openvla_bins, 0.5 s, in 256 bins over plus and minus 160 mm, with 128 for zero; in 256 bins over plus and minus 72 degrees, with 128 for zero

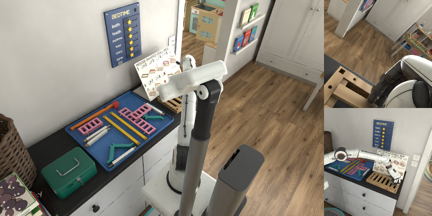R 267 -182 1750, 2 76 65, 76 -44 48, 4, tips 21 53 176, 34 75 178, 9 81 178, -15 60 79, -31 60 72. Base. Camera 1086, 2 -75 -67

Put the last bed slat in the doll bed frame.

129 132 131 131 126 130 0 128 128 128 128 128 128 128 128 128 128 128 128 128 128 128 128 128 128
